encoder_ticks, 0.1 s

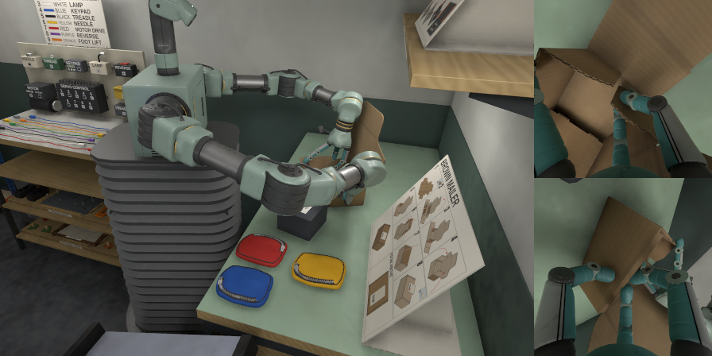R joints 79 37 -89 79 -70 67 92, 558 -69 77, -6 76 -65, -6 65 76, 18, tips 0 -21 132, 12 11 134, -9 11 130. L joints 86 20 -92 69 -120 111 87, 560 119 49, -17 -2 -98, 26 96 -7, 68, tips 0 4 145, 98 -55 127, -4 -9 146. Torso joints 309. Base. Camera 303 -1028 645, 1 87 -49, 100 -1 1
2943,2464,1036,2942,1249,2806,3095,18,0,-21,132,12,11,134,-9,11,130,3026,2277,1001,2831,683,3306,3043,68,0,4,145,98,-55,127,-4,-9,146,309,0,0,2048

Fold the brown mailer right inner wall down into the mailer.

2945,2467,1038,2942,1252,2813,3092,3,0,-16,131,8,5,130,-11,5,131,3022,2277,1000,2836,678,3300,3048,53,0,-8,137,91,-51,133,4,3,140,309,0,0,2048
